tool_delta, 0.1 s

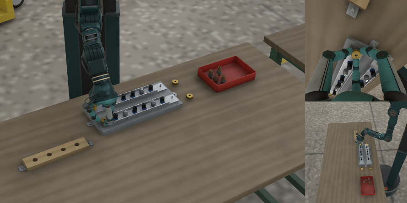R -127 1187 1369, 0 100 0, -45 0 89, 22, tips 0 -19 152, 17 10 152, -17 10 153. Base. Camera 1229, 2 63 78, 100 -4 0

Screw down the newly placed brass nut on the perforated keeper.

R497501485499500499500t500500499i500500499m499501500 B500500500
